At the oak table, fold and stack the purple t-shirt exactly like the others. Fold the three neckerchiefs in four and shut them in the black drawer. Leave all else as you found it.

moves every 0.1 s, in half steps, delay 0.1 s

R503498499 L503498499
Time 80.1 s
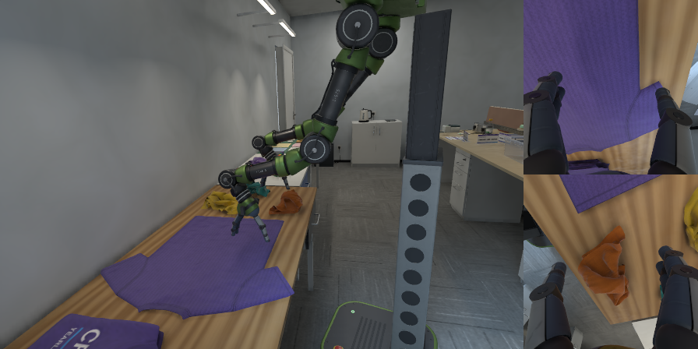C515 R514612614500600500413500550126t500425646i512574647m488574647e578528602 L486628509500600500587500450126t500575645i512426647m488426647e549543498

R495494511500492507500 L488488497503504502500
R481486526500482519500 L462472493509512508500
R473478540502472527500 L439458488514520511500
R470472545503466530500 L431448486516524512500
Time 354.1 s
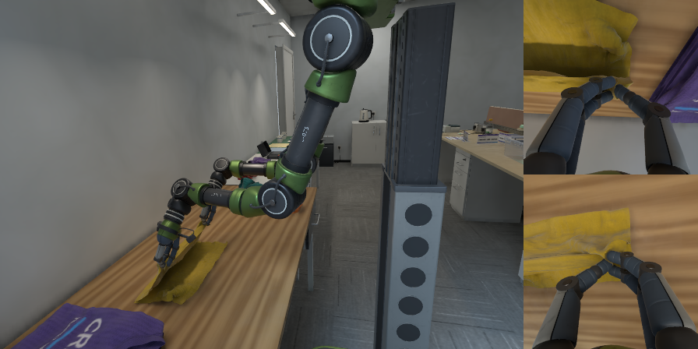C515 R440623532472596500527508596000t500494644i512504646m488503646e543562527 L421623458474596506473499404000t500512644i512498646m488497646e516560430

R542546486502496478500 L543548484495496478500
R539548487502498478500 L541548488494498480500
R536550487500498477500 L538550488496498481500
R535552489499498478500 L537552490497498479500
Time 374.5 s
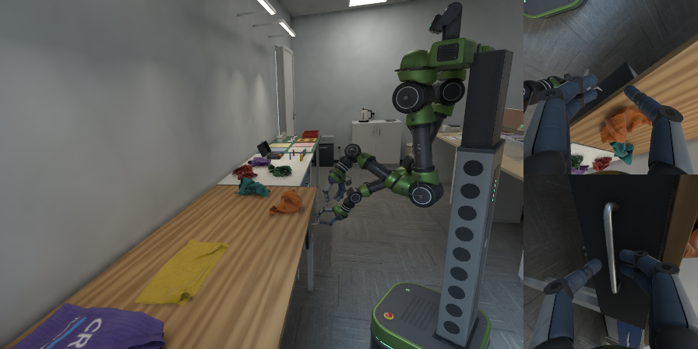C515 R578676641410538522464407509026t500478646i512521646m488521647e697597621 L582623583485598513411492455038t500528645i512473647m488473647e662600525

R482506506
R483504504
R489504503
hold
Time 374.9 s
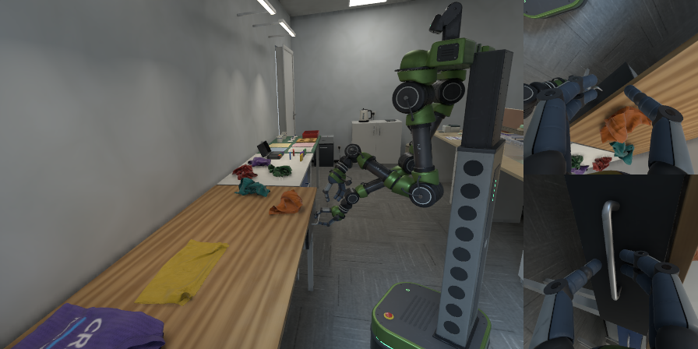C515 R574677642410537522464407509026t500478646i512521646m488521647e692595622 L582623583485598513411492455038t500528645i512473647m488473647e662600525

hold
hold
Rt500504500i500497500m500496500
Rt500505500i500496500m500495500
Rt500505500i500496500m500495500
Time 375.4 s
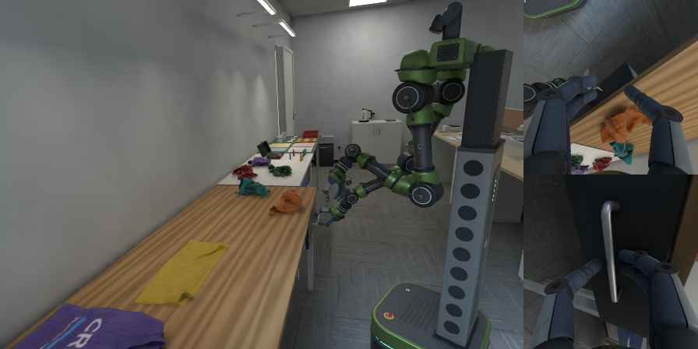C515 R574678642410538522463407509020t500481646i512519646m488518647e691595622 L582623583485598513411492455038t500528645i512473647m488473647e662600525

Rt500505500i500496500m500495500
Rt500505500i500496500m500495500
Rt500505500i500496500m500495500
Rt500505500i500496500m500495500
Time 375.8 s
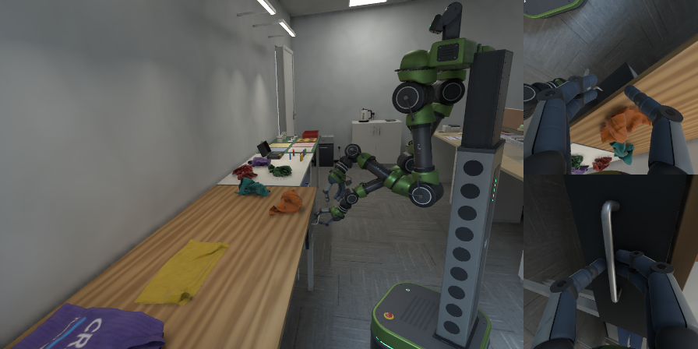C515 R574678642410538522463407509009t500487646i512514646m488513647e691595622 L582623583485598513411492455038t500528645i512473647m488473647e662600525

Rt500505500i500496500m500495500
Rt500505500i500496500m500495500
Rt500505500i500496500m500495500
Rt500501500i500496500m500495500
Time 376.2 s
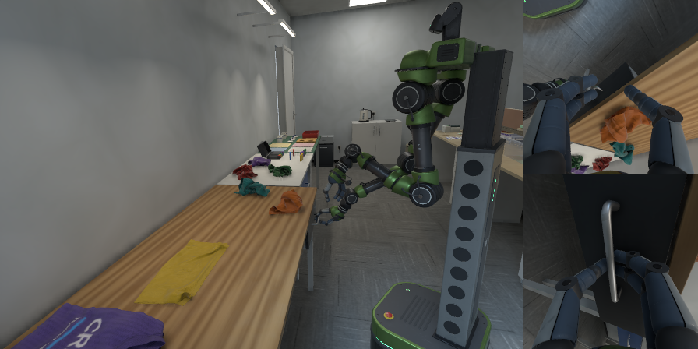C515 R574678642410538522463407509000t500492646i512510646m488508647e691595622 L582623583485598513411492455038t500528645i512473647m488473647e662600525

Ri500495500m500499499
Rt500502499i500498500m500498499
Rt500511495i500495497m500492496
Rt500519490i500489494m500486493
Rt500523486i500484491m500481490
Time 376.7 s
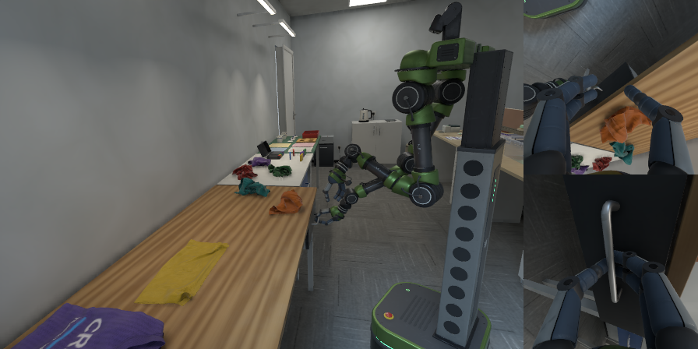C515 R574678642410538522463407509000t500494645i512506646m488505646e691595622 L582623583485598513411492455038t500528645i512473647m488473647e662600525

Rt500522487m500482491
Rt500520488i500486493
Rt500519489m500484492
hold
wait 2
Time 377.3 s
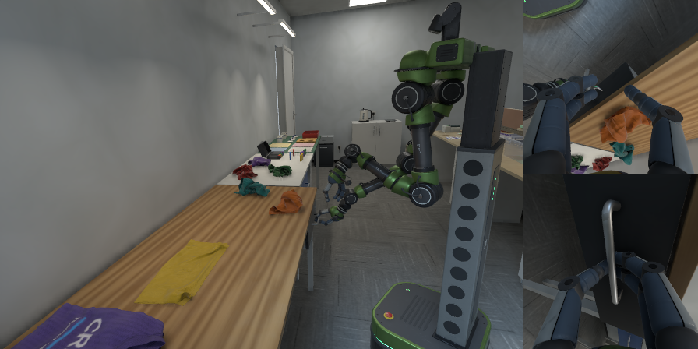C515 R574678642410538522463407509000t500496644i512505645m488503646e690595622 L582623583485598513411493455038t500528645i512473647m488473647e662600525

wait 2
R508494498
R514494497
R517494496
R522494495
R529494492
R537494490
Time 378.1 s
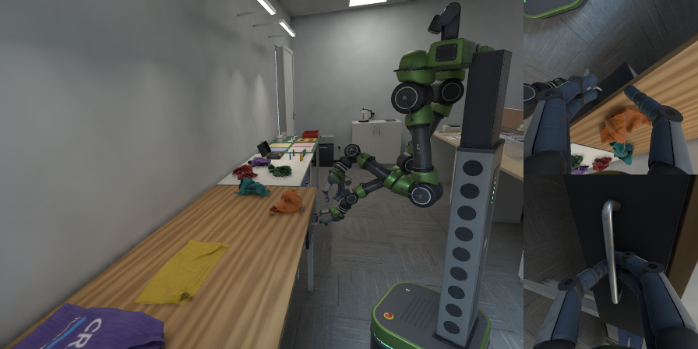C515 R574678642410538522463407509000t500496644i512505645m488504646e692596622 L582623583485598513411493455038t500528645i512473647m488473647e662600525

R545494488
R551494487
R555494487
R561494486
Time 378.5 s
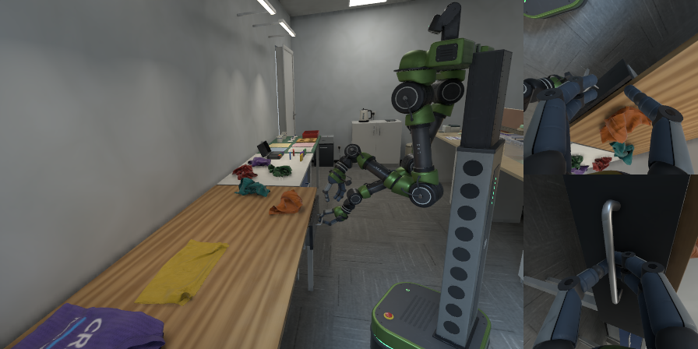C515 R581678640410538522463407509000t500496644i512505645m488504646e700598620 L582623583485598513411493455038t500528645i512473647m488473647e662600525

R569494484 L503498499
R575494481
R583494481
R591494479
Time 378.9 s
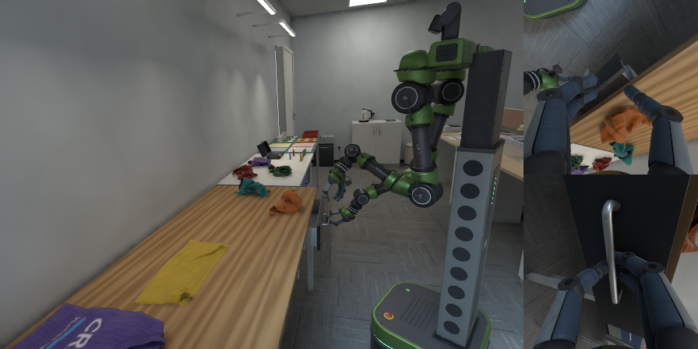C515 R591678638410538522463407509000t500496644i512505645m488504646e711601619 L582623583485598513411493455038t500528645i512473647m488473647e662600525

R596494478
R599494477
R584494482
R557494488
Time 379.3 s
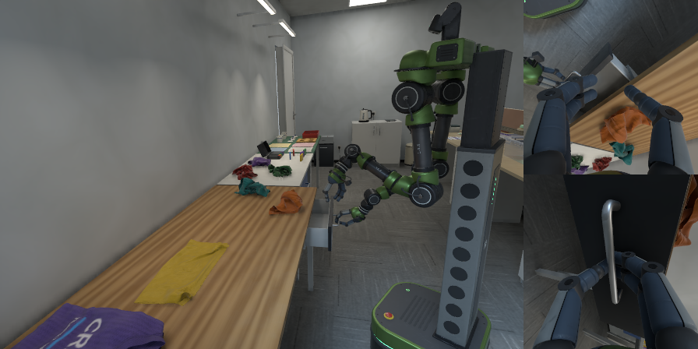C515 R605678634410538522463407509000t500496644i512505645m488503646e726602617 L582623583485598513411493455038t500528645i512473647m488473647e662600525

hold
hold
hold
hold
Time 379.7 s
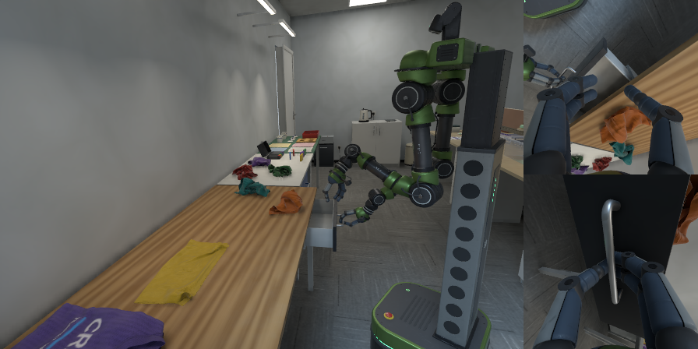C515 R607678634410538522463407509000t500496644i512505645m488503646e728602617 L582623583485598513411493455038t500528645i512473647m488473647e662600525

R514494500
R525494497
R540494492
R557494488
R565494486
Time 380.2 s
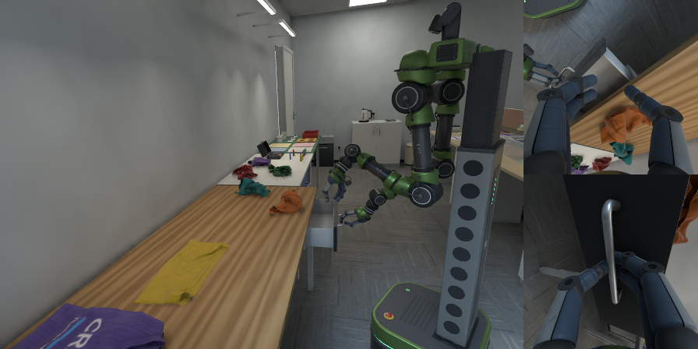C515 R609678633410538522463407509000t500496644i512505645m488503646e732602617 L582623583485598513411493455038t500528645i512473647m488473647e662600525

R570494487
R570494487
R568494486
R564494488
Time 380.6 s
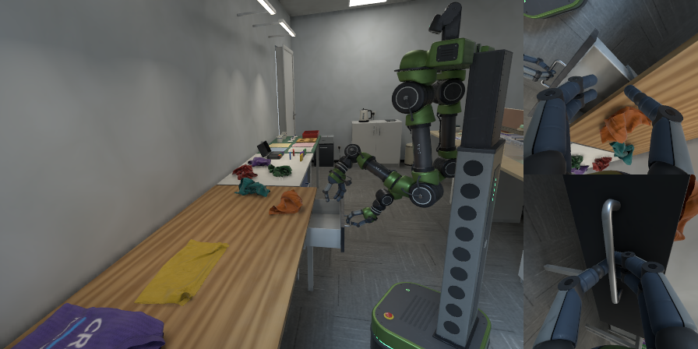C515 R619678631410538522463407509000t500496644i512505645m488503646e741601616 L582623583485598513411493455038t500528645i512473647m488473647e662600525

R558494489
R550494491
R539494494
hold
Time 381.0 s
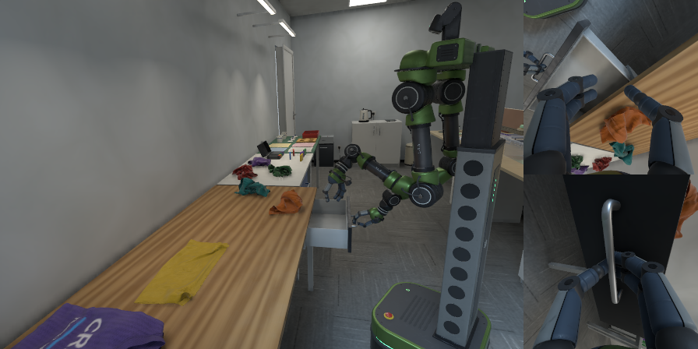C515 R626678629410538522463407508000t500496644i512505645m488503646e747600617 L582623583485598513411493455038t500528645i512473647m488473647e662600525

hold
hold
hold
R514494500
R520494498
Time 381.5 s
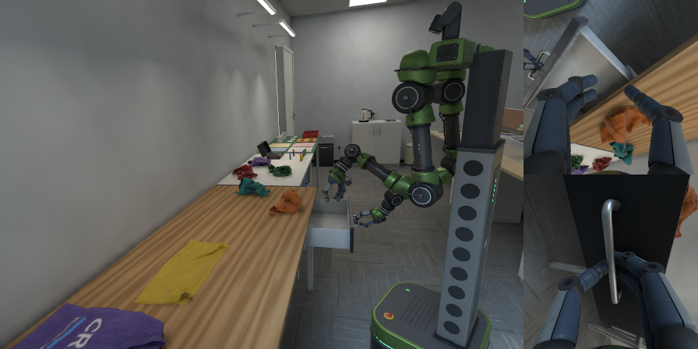C515 R627678629410538522463407509000t500496644i512505645m488503646e748600617 L582623583485598513411493455038t500528645i512473647m488473647e662600525

R524494499
R527494498
R528494496
R528494496
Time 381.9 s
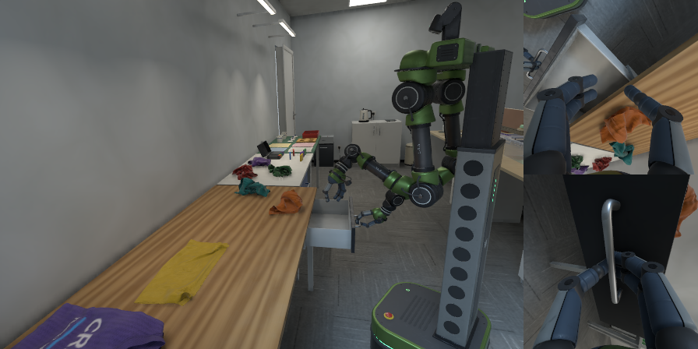C515 R629678628410538522463407509000t500496644i512504645m488503646e749600617 L582623583485598513411493455038t500528645i512473647m488473647e662600525

R528496496
R528496496
R528494496
R528494496
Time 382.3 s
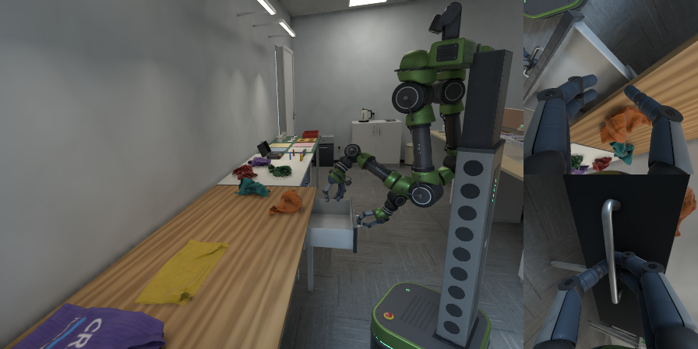C515 R632678627410538522463407509000t500496644i512505645m488503646e751599617 L582623583485598513411493455038t500528645i512473647m488473647e662600525

R528494496
R527496498
R528496496
R528494496
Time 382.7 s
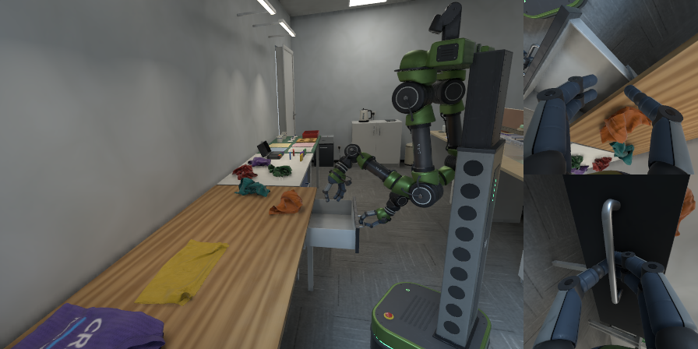C515 R634678627410538522463407508000t500496644i512505645m488503646e753598618 L582623583485598513411493455038t500528645i512473647m488473647e662600525

R528494496
R528494496
R527496498
R528496496
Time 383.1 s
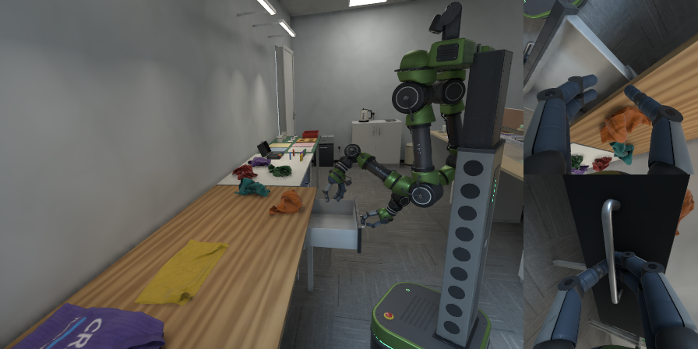C515 R636678626410538522463407509000t500496644i512505645m488503646e755598618 L582623583485598513411493455038t500528645i512473647m488473647e662600525

R528496496
R528494496
R528494496
R528496496
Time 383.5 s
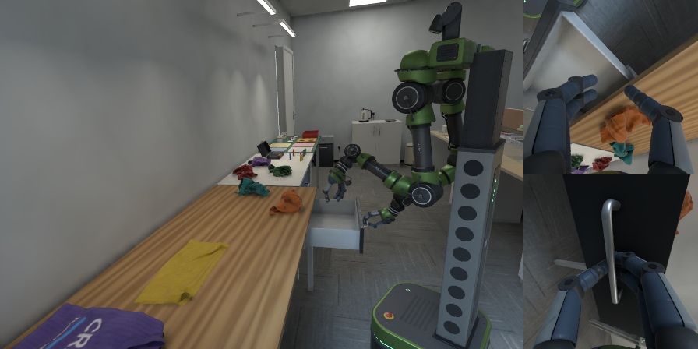C515 R639678626410538522463407509000t500496644i512504645m488503646e757597619 L582623583485598513411493455038t500528645i512473647m488473647e662600525

R528496496
R528496496
R528496496
R528496496
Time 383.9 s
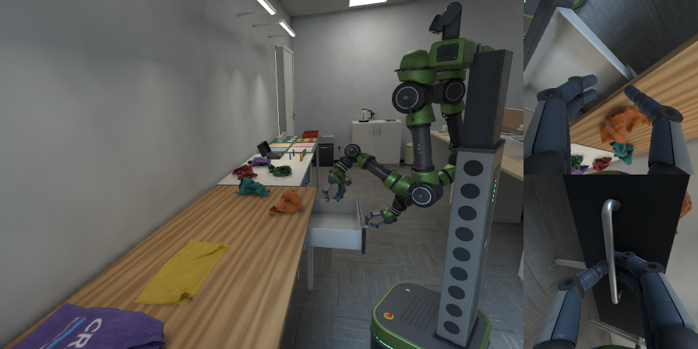C515 R641678625410537522464407509000t500496644i512505645m488503646e759596619 L582623583485598513411493455038t500528645i512473647m488473647e662600525

R528496496
R528494496
R528494496
R528496496
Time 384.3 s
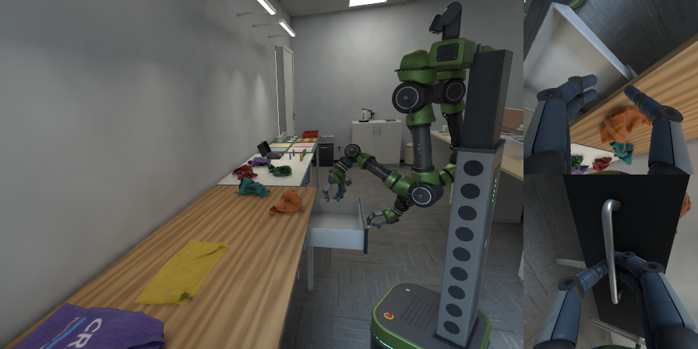C515 R644678624410538522463407509000t500496644i512504645m488503646e761596620 L582623583485598513411493455038t500528645i512473647m488473647e662600525

R528496496
R528496496
R528496496
R528496496
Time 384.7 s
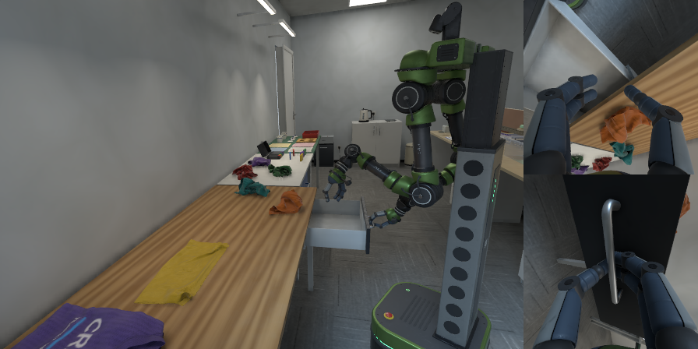C515 R646678624410537522463407509000t500496644i512505645m488503646e763595621 L582623583485598513411493455038t500528645i512473647m488473647e662600525

R528496496
R530496497
R530496497
R528496496
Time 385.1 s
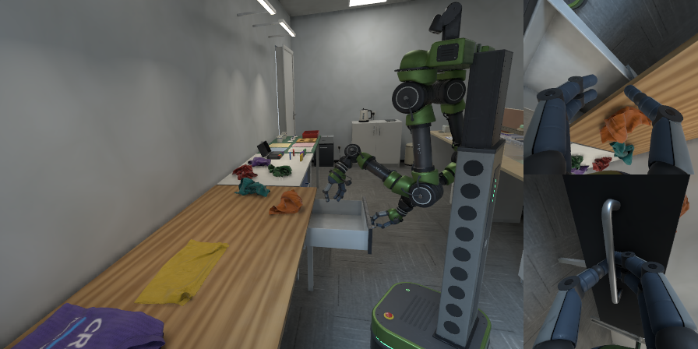C515 R648678623410537522463407509000t500496644i512505645m488503646e765594622 L582623583485598513411493455038t500528645i512473647m488473647e662600525

R528496496500502500500
R528496496
R528496496
R528496496
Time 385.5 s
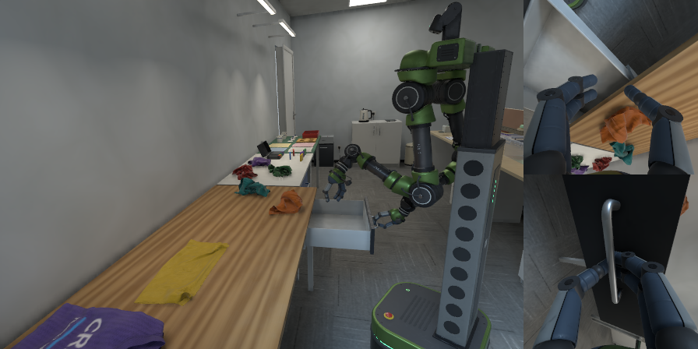C515 R651678623410537522464407509000t500496644i512505645m488503646e766593624 L582623583485598513411493455038t500528645i512473647m488473647e662600525

R528496496
R528496496
R527496498
R527496498
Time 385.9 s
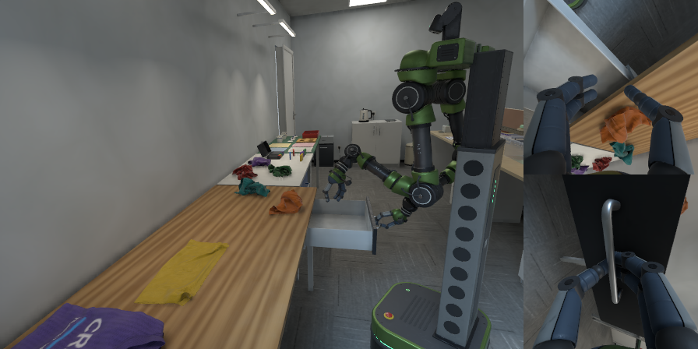C515 R653678622410537522464407509000t500496644i512505645m488503646e767593626 L582623583485598513411493455038t500528645i512473647m488473647e662600525

R528496496
R530496497
R530496497
R528496496
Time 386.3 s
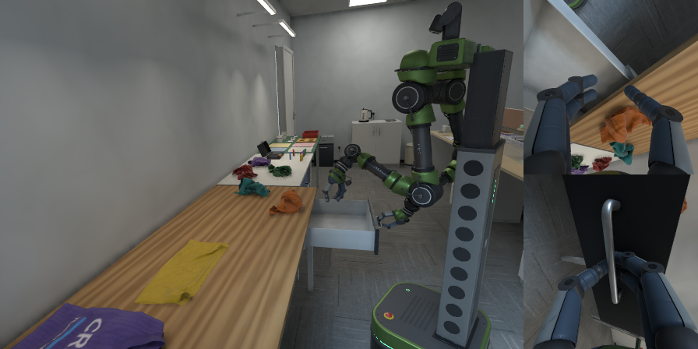C515 R656678621410537522464407509000t500496644i512504645m488503646e769592628 L582623583485598513411493455038t500528645i512473647m488473647e662600525

R528496496
R527496498
R527496498
R527496498
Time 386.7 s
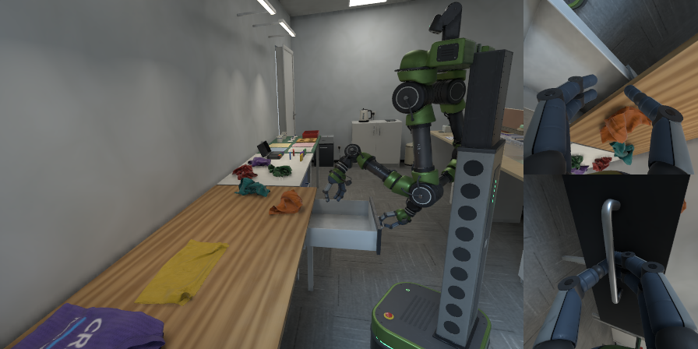C515 R658678621410537522464407509000t500496644i512504645m488503646e769591630 L582623583485598513411492455038t500528645i512473647m488473647e662600525

R530496497
R530496497
R530496497
R527496498
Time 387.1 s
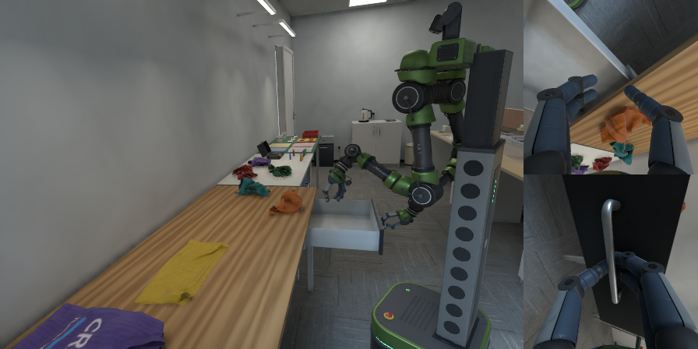C515 R661678620410537522464407509000t500496644i512504645m488503646e770590633 L582623583485598513411492455038t500528645i512473647m488473647e662600525

R527496498
R527496498
R527496498
R527496498
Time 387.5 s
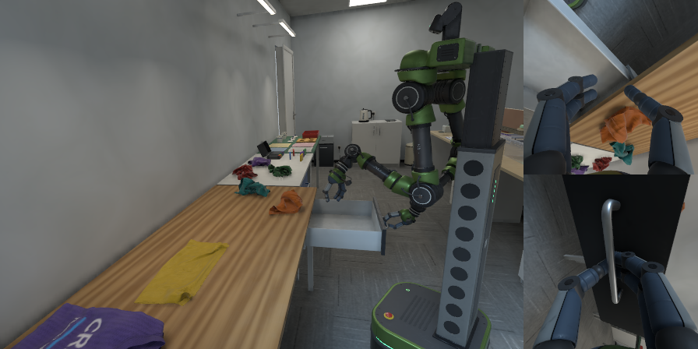C515 R663678619410537522464407509000t500496644i512504645m488503646e770589637 L582623583485598513411492455038t500528645i512473647m488473647e662600525

R527496498
R527496498
R527496498
R526496500
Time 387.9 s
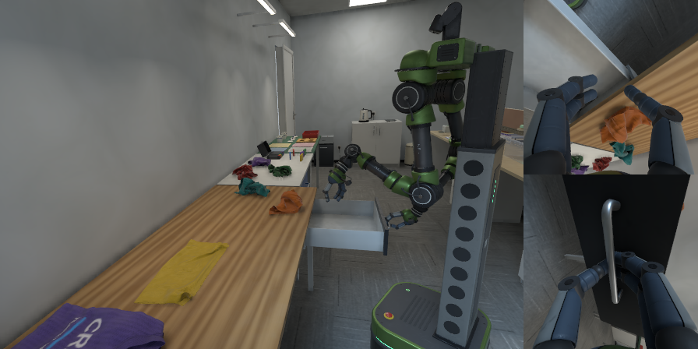C515 R666678619410537522464407509000t500496644i512505645m488503646e770588641 L582623583485598513411492455038t500528645i512473647m488473647e662600525

R523496500
R519496500
hold
hold
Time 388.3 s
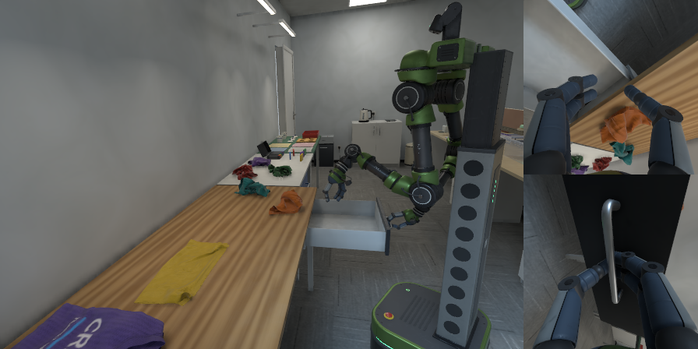C515 R667678618410537522464407509000t500496644i512504645m488503646e769588644 L582623583485598513411492455038t500528645i512473647m488473647e662600525

hold
R503498499
hold
R503498499
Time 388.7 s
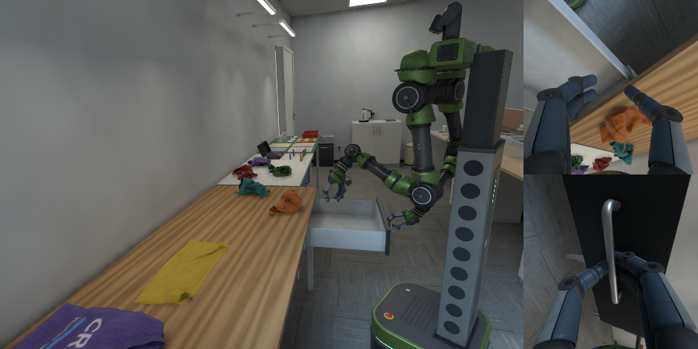C515 R667678618410537522464407509000t500496644i512504645m488503646e769588644 L582623583485598513411492455038t500528645i512473647m488473647e662600525

hold
R501500498
hold
hold
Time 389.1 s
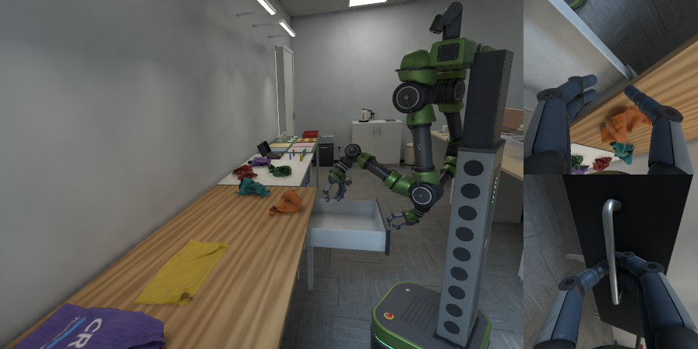C515 R667679618410537522464407509000t500498643i512504645m488503646e769588643 L583623583485598513411492455038t500528645i512473647m488473647e662600525

R503496499
Rt500516490i500489494m500486492
Rt500508496i500495498m500494497
Rt500499500i500501500m500501500
Rt500497499i500503500m500503500
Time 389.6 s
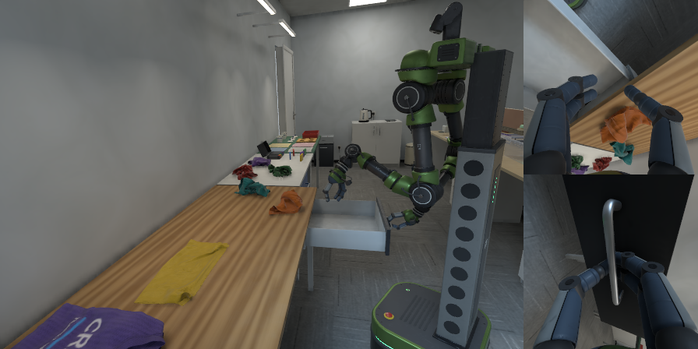C515 R667678618410538522464407509000t500497644i512505645m488504646e769588643 L583623583485598513411492455038t500528645i512473647m488473647e662600525

Rt500496499i500504500m500504500
Rt500495500i500505500m500506500
Rt500485501i500514501m500514500
Rt500482502i500514502m500515501
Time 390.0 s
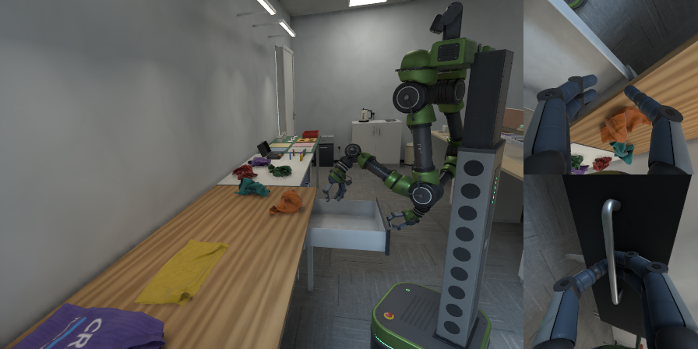C515 R667678618410537522464407509005t500489644i512511645m488511646e769588643 L583623583485598513411492455038t500528645i512473647m488473647e662600525

Rt500487502m500512501
Rt500495501
Rm500502500
hold
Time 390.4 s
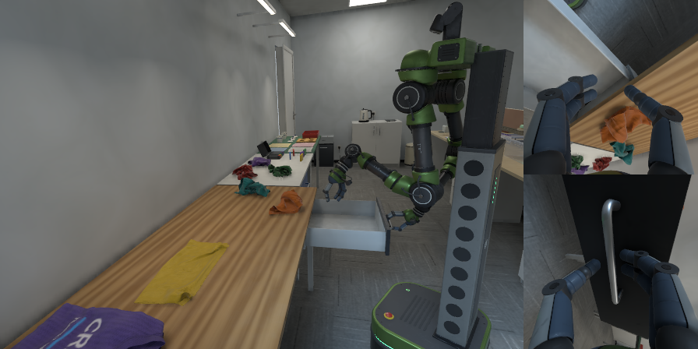C515 R667678618410537522464407509029t500477645i512522647m488522646e769588643 L583623583485598513411492455038t500528645i512473647m488473647e662600525

Ri500501500
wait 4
R508498498
R519494500
R527490498
R533486497
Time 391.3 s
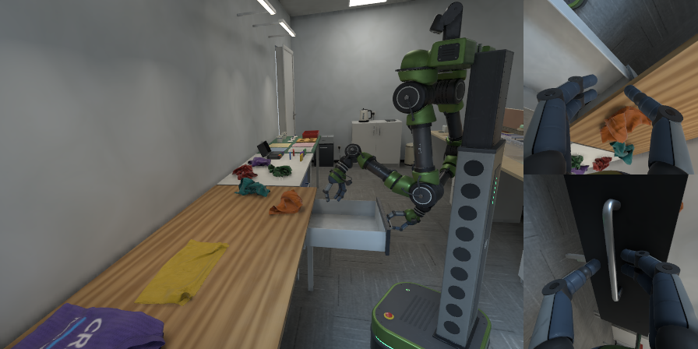C515 R670677618410538523464407509029t500477645i512522647m488522646e768587648 L583623583485598513411492455038t500528645i512473647m488473647e662600525

R533486492
R534484491
R528488494
hold
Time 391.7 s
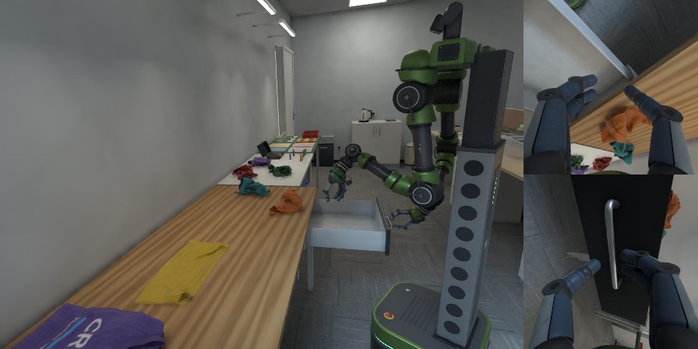C515 R675675617410537522464407509029t500477645i512522647m488522646e758585662 L583623583485598513411492455038t500528645i512473647m488473647e662600525

hold
hold
hold
hold
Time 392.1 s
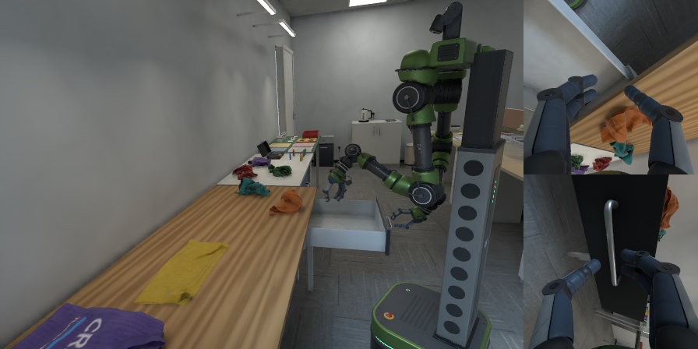C515 R676675617410537523464407509029t500477645i512522647m488522646e756585664 L583623583485598513411492455038t500528645i512473647m488473647e662600525

hold
R499500497
hold
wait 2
R501498498 L501498498
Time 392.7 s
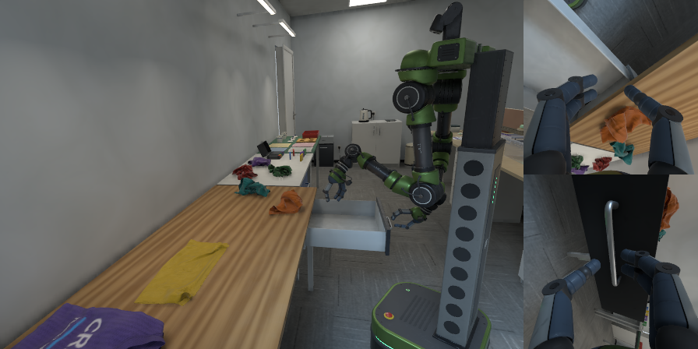C515 R676675617410537522464407509029t500477645i512522647m488522646e756585663 L583623583485598513411492455038t500528645i512473647m488473647e662600525

R501490498e497492501 L501490498e499492502
R501476498e500478500 L501476498e499478502
R500460500e500462500 L500460500e499462502
R500444500e503450502 L501444498e498452503
